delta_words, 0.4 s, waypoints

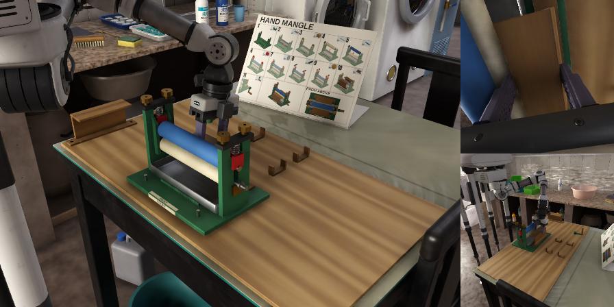R -49 502 936, -13 98 -12, 71 18 68, 56. Base. Camera 609, 0 49 87, 100 0 0

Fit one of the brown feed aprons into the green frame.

R down 1 tipaway 0 close 9 B500500500
